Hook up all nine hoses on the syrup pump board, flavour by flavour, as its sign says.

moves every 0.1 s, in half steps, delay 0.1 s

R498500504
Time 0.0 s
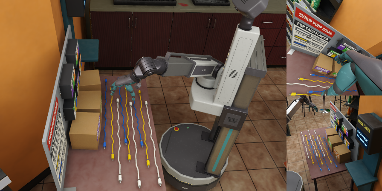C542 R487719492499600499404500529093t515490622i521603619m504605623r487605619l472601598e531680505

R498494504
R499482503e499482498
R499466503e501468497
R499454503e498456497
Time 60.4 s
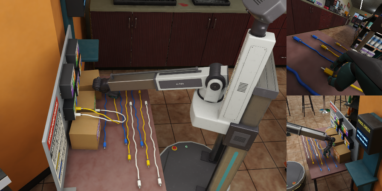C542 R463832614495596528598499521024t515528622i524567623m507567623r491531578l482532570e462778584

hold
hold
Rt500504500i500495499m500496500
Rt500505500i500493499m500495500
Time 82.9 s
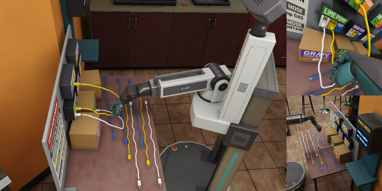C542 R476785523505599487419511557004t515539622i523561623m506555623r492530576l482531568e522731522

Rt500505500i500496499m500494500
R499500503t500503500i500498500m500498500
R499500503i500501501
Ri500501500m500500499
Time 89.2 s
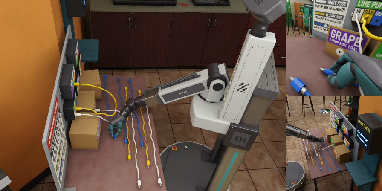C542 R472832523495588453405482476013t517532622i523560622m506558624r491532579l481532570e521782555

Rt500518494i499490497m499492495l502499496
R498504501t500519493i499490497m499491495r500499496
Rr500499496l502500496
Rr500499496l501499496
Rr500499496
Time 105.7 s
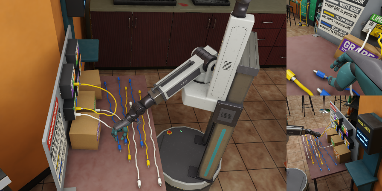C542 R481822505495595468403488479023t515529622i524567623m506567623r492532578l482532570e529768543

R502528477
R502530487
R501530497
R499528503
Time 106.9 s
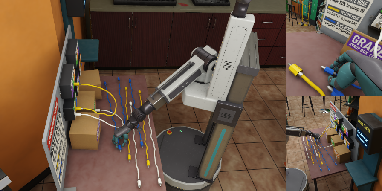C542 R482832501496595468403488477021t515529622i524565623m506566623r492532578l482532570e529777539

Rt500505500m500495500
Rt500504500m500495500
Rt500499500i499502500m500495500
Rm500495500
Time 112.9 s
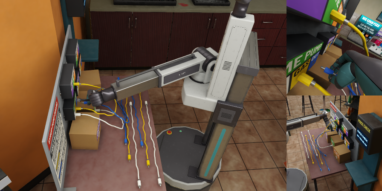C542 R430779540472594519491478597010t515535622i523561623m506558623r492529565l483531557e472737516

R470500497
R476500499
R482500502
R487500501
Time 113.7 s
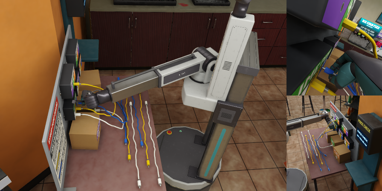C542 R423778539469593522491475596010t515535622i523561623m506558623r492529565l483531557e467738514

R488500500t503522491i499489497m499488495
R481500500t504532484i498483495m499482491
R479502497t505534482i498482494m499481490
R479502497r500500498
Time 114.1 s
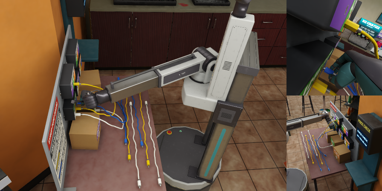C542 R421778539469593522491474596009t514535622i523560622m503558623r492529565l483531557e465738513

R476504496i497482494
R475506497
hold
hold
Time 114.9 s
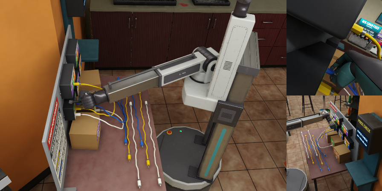C542 R420778539470593522492474596009t513536621i523561623m506559623r492529564l483531557e463739513

R498500501t504525489m497484493
R498500501i498487496m496485493
R498500501t502525489i498488496m497486493
Rt503524490
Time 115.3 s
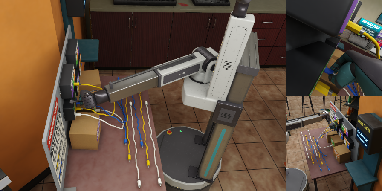C542 R420778539469593522491474596009t515535622i523560622m505558624r492529564l483531557e464738514

hold
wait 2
Rt503522491i499489497m499487494
Rt502515494i499493498m500492496r500500503l500500502
Rt501502498i500501500m500502498r499501506l500500508
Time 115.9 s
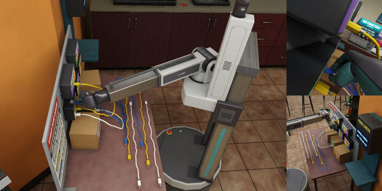C542 R421778539469593521491475596009t515535622i523561622m506558624r492529564l483531557e465738514

Rt500494500i500505501m500508499r499502513l500500511
Rt500493500i500505500m500508499l500501511
Rt499493500i500505500m500508500r500502506
Rt500497500i500502500m500503500r500501502
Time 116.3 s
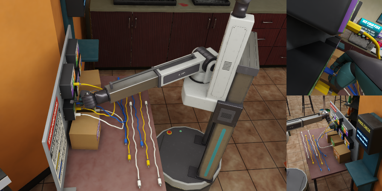C542 R421778539469593521491475596019t515531622i524565623m506565623r491530576l482531567e465738514

Rm500500501l500501502
Rm500499500
Rm500499500
hold
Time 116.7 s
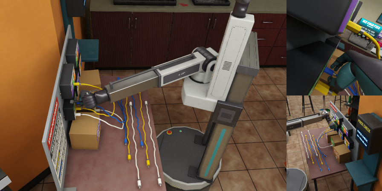C542 R421778539469593521491475596024t515528622i524567623m506567623r491531578l482532570e465738514

hold
R507488496504504500500
R515476486506508499500
R539464471507516503500
R566458462506524510500
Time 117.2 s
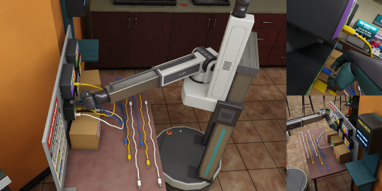C542 R425774535470591527497471596024t515528622i524567623m506567623r491531578l482532570e467735508

R587466462502526518500
R600480468495524522500
R608492485488522522500
R610500502481520519500
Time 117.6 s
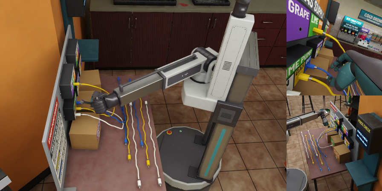C542 R443768529463588530516474595024t515528622i524567623m506567623r491531578l482532570e479733502

R605510524477518512500
R599516542473516505500
R591522559469516500500
R582526571469516496500
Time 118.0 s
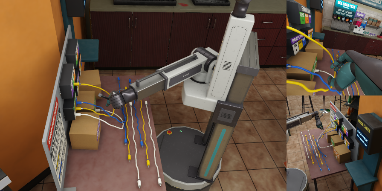C542 R466771534458589519530493595024t515528622i524567623m506567623r491531578l482532570e500730510

R575532578470516493500
R566536584471516492500
R557538587472520489500
R549542590474522488500
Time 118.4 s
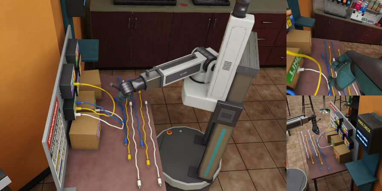C542 R483780553465593502543515589024t515528622i524567623m506567623r491531578l482532570e514729538

R538548592476524489500
R529554593480528487500
R515560592485530483500
R500564587488530481500
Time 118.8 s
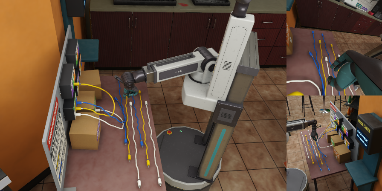C542 R490792573473596493562523575024t515528622i524567623m506567623r491531578l482532570e513736560

R484568581495530480500
R472572576501528478500
R461574569508526479500
R451574561515522479500
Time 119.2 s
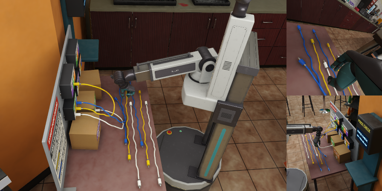C542 R485808589487599497580512559024t515528622i524567623m506567623r491531578l482532570e496750575

R446570553523516481500
R448564542529512487500
R461544524533506496500
R478522509533498503500
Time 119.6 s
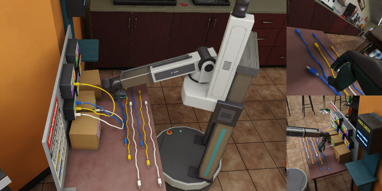C542 R475821599498598518585492552024t515528622i524567623m506567623r491531578l482532570e478767575

R494506501525494506500
R502500499514496508500
R502498499505498504500
hold
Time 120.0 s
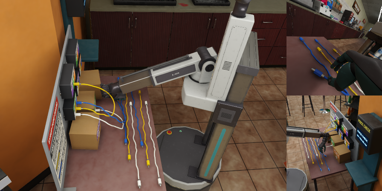C542 R474822599494595530584489553024t515528622i524567623m506567623r491531578l482532570e479770570

hold
R499500503500500500500
hold
R495504510500502500500
R487506520503504501500
R482512528503504501500
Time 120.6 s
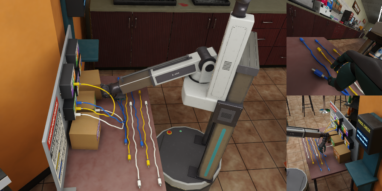C542 R473822600494595531585489552024t515528622i524567623m506567623r491531578l482532570e478771571

R481518530503504501500
R486524523
R491526512500502500500
R496526505
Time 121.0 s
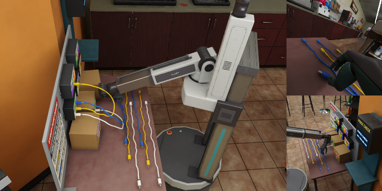C542 R470826605494594532586488550024t515528622i524567623m506567623r491531578l482532570e474775575

R499524503
R498522501
R497518499
R498510501
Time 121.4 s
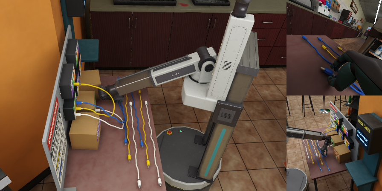C542 R469832605495594532586488549024t515528622i524567623m506567623r491531578l482532570e473780575

hold
R499504503
Rt499500501
Ri500497500m500498500
Rt499503501i500493499m500495500
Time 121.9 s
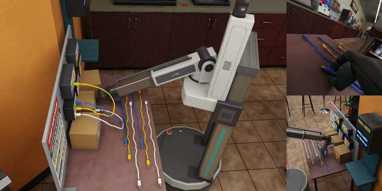C542 R469832605494594532586489549022t516529622i524567623m506567623r491531578l482532570e473780575

Rt499504500
Rt499504500i500497499m500495500
Rt499504500i500502500m500495500
Rt499499500m500495500
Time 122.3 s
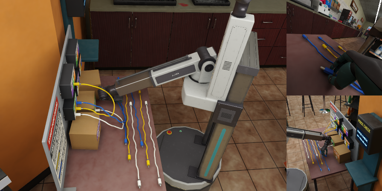C542 R469832605494594532586489549015t516532622i524562622m506561623r491531578l482532570e473780575

Ri500502500m500495500
Rt499504499i499500500m500498499
Rt500511496i499496499m500496497r500499496l501500498
Rt501518493i499492498m499493496l501499496
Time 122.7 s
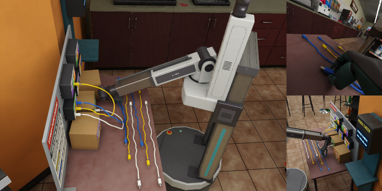C542 R469832605494594532586488549013t516534621i523563622m506559623r491531578l482532570e473780575

Rt501517493m499492496r500499496
Rt501515494m499491496r500499496l501499496
Rt501515494r500499496l502500496
Rr500499496
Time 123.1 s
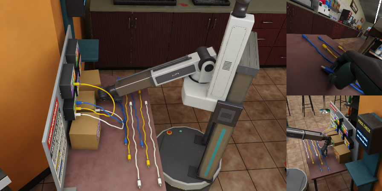C542 R469833605495594532586488549011t516535621i523563622m506559622r492530573l483531564e473781575

Rr500499496l501500496
R499500503
R499490510496498498500r500499496l500499496
R497472521492496495500t500513496i499495499m500493497r500499496l500500497
R494444536488490496500t500510497i499496500m500494498r500499496
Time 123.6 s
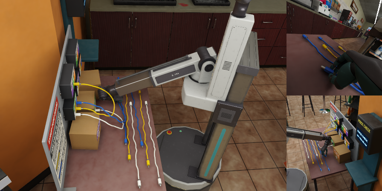C542 R469831607495595531586488550011t516535621i523563622m506559622r492529569l484531559e473778577

R489424547485484498500r500500496
R483410541487476501500t500512496i500494499m499493497l500500499
R479404530490468506500t500514495i500493498m499491496
R476404515492466510500t501515494i499492498r500501497
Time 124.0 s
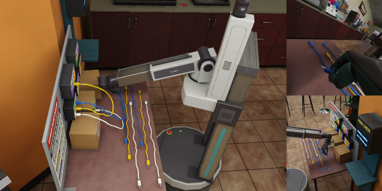C542 R466814615492598520577493563011t516535621i523563623m506559623r492528565l483531557e476758585

R471404502495464510500t501516494m500490496
R466404491497464511500t501517494i499492498
R465404482499466510500m500490496
R464406476501466509500
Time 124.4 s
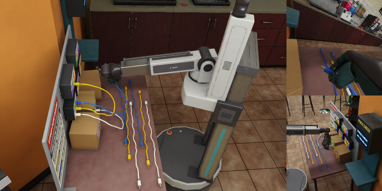C542 R460795614482597513560501580010t516536621i523563623m506559623r492529564l483531556e480743584

R461408472500466507500
R459408471498468504500
R456410471497470502500
R450412470493470500500
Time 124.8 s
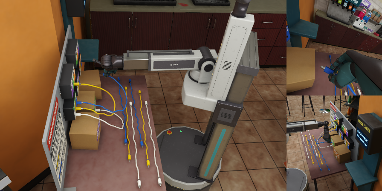C542 R451771607475597506535504594010t516536622i524562623m507559623r492529564l483531556e481721578

R445414473491470496500
R441420478492466495500
R439426481493464497500
R441434485497466499500
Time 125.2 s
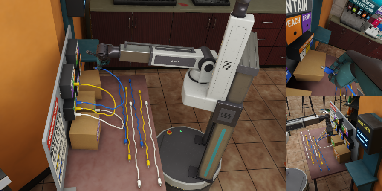C542 R440755601477597496515508599010t516536622i524562623m507559623r492529564l483531556e476708577

R445444487499468503500
R460462492502474503500
R475476497502484503500
R488488500
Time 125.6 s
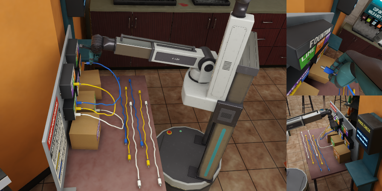C542 R429743597479597490491508599010t516536622i524562623m507559623r492529564l483531556e470698577

hold
hold
hold
R499500503500498500500
R494500501500500500500
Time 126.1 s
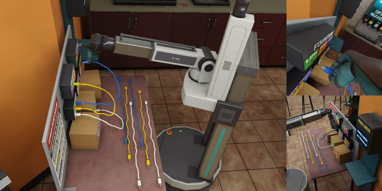C542 R427741597478597490488507599010t516536622i524562623m507559623r492529564l483531556e470697577

R484500501498502501500
R474500500499502503500
R467498499499504503500
R468498498499504503500t501515494
